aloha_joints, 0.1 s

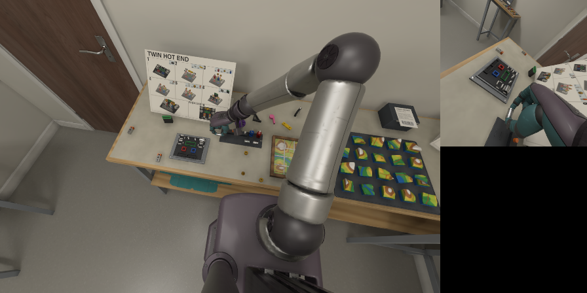R joints 6 50 28 105 40 23 -113, 453 232 66, 0 0 -100, 4 100 0, 10, tips 15 29 124, 16 62 125, 7 45 62, -10 42 57, -22 42 51. Torso joints 775. Base. Camera 6 163 791, 46 7 -88, 14 -99 0
[0.097, 0.880, 0.481, 1.839, 0.703, 0.409, -1.980, 0.10, 0.015, 0.029, 0.124, 0.016, 0.062, 0.125, 0.007, 0.045, 0.062, -0.010, 0.042, 0.057, -0.022, 0.042, 0.051, 0.775, 0.000, 0.000, 0.000]

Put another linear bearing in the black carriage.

[-0.061, 0.874, 0.475, 1.792, 0.725, 0.359, -1.857, 0.00, 0.017, 0.046, 0.118, 0.018, 0.046, 0.119, 0.007, 0.045, 0.062, -0.010, 0.042, 0.056, -0.022, 0.042, 0.051, 0.774, 0.000, 0.000, 0.000]
